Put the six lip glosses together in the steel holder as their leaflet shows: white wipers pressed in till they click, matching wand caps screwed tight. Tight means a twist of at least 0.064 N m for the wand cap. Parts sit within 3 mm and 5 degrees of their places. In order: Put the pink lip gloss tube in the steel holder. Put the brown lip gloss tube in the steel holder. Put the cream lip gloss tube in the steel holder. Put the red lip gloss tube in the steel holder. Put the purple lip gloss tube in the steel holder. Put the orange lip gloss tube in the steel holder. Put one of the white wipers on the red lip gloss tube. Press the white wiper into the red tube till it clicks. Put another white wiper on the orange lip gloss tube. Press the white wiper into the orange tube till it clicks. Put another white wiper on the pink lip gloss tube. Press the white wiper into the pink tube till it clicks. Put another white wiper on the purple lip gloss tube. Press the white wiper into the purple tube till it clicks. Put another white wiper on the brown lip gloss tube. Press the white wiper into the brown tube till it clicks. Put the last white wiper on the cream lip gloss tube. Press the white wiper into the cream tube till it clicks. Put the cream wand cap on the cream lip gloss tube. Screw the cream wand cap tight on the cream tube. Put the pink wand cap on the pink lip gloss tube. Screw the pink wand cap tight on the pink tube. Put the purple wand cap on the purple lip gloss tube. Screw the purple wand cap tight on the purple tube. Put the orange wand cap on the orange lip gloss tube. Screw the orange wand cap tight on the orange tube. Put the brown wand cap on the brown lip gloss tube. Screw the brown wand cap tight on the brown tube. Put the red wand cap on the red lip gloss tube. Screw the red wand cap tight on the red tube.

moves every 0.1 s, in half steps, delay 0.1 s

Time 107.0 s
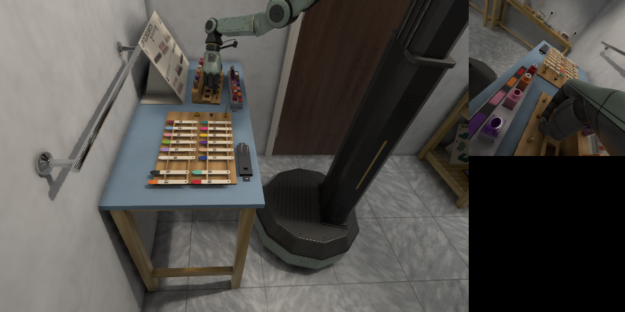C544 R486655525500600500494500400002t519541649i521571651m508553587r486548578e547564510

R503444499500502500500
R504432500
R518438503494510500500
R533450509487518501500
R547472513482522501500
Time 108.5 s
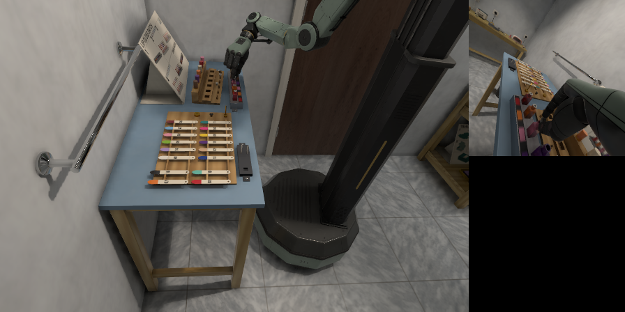C544 R508638530482594471451466420002t519541649i521570651m508553588r486548579e579582505

R498504499
R497506501
R499506502
R501502503
R502502501506500496500
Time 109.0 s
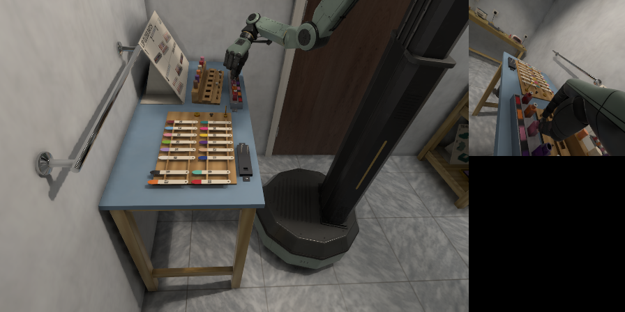C544 R508639530482594471451466420002t519541649i521570651m508553588r486548579e578582505

R499502497515500491500
R495500491521500485500
R492500488527500483500
R492502488531500483500
R493502491529500482500
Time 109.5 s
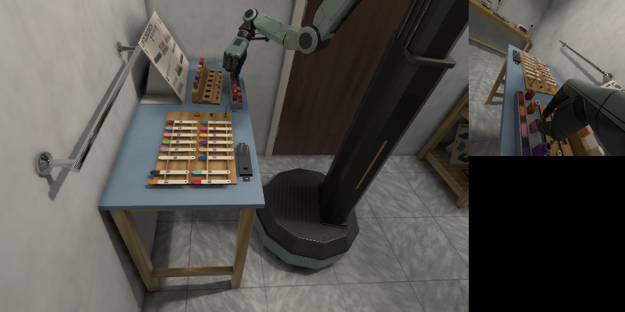C544 R507640529492599486448484416002t519541649i521570651m508553588r486548579e579583500

R498502495517500490500
R498502499
R500502500
hold
hold
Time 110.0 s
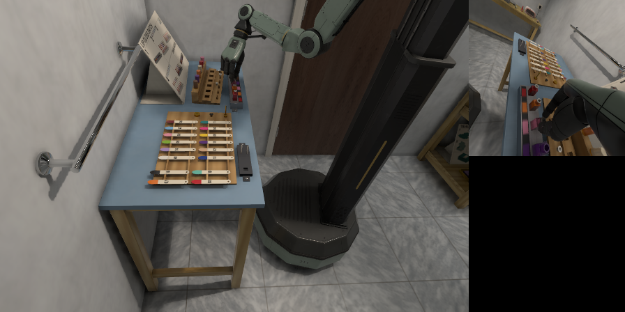C544 R507640528500600500448500415002t519541649i521570651m508553588r486548579e579584496

Ri500499500
Rt500501500i500499500
Rt500499500i500501500
hold
Rt500498500i500502500
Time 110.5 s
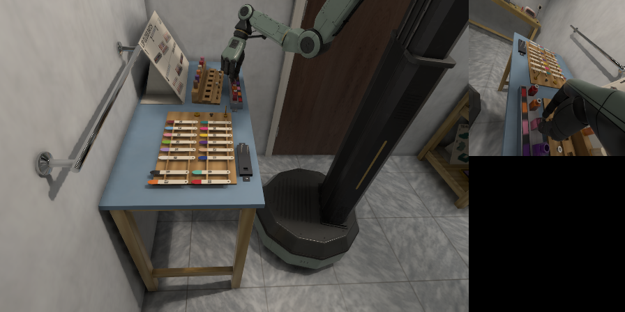C544 R507640528500600500448500415002t519541649i521571651m508553588r486548579e579585496

Rt500498500
Rt500496500i499505500
Rt500498500m500500501r500500501
Ri500503500
Rt501500500
